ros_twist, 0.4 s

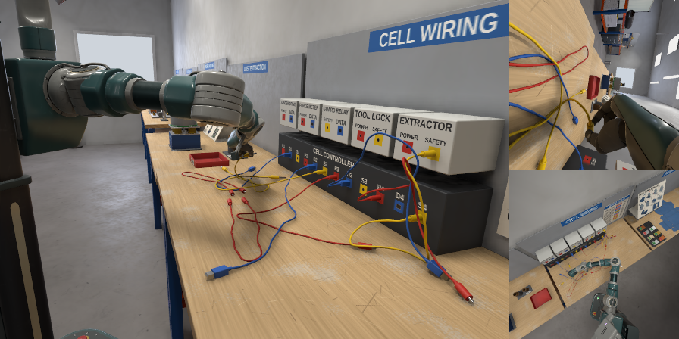R 529 -337 95, 78 -10 -61, 13 99 1, 1, tips 17 36 123, 16 59 125, 7 45 62, -10 43 56, -22 42 50. Base. Camera -483 -870 339, 86 43 -25, 45 -89 1

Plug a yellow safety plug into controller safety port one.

twist: {linear: {x: 0.050, y: -0.057, z: -0.017}, angular: {x: 0.00, y: -0.02, z: -0.55}}
gripper: {position: 0.000}
thumb: {thumb_x: 0.003, thumb_y: 0.029, thumb_z: -0.017}
index: {index_x: 0.006, index_y: -0.028, index_z: -0.017}
middle: {middle_x: 0.000, middle_y: 0.000, middle_z: 0.000}
ring: {ring_x: 0.000, ring_y: 0.000, ring_z: 0.000}
little: {little_x: 0.002, little_y: 0.000, little_z: 0.003}
cmd_vel: {linear: {x: 0.000, y: 0.000}, angular: {z: 0.000}}
